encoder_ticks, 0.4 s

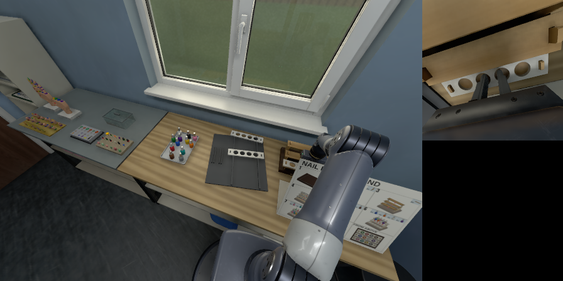R joints 17 69 56 0 55 -16, 622 -174 58, 0 0 -100, -3 -100 0, 23. Torso joints 547. Base. Camera 16 178 810, 63 22 -75, 32 -95 0
2245,2833,2688,2049,2669,1870,23,547,0,0,2048

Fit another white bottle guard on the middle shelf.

2231,2802,2703,2048,2685,1881,23,547,0,0,2048
